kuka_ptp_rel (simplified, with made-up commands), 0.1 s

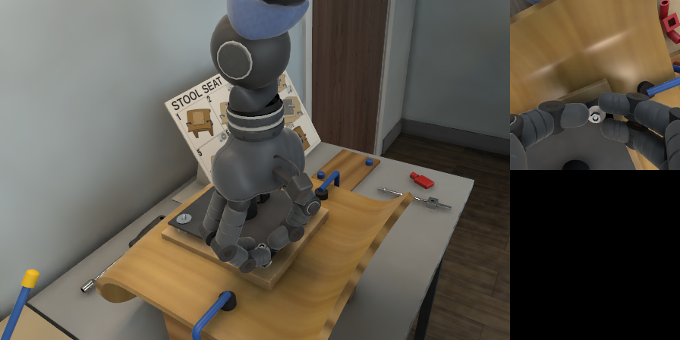R joints -4 122 5 132 -67 23 126, 491 -510 233, 0 0 -100, 98 22 0, 10, tips 0 -17 159, 15 13 159, -15 17 161. Torso joints 599. Base. Camera 601 -107 625, -21 -81 -54, -95 29 -7

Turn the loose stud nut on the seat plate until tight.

PTP_REL {A1 0.35, A2 0.08, A3 -0.58, A4 -0.16, A5 0.24, A6 0.49, A7 -10.61}
GRIP(11.1)
SET_thumb({thumb_x 0.0, thumb_y 0.6, thumb_z -1.0})
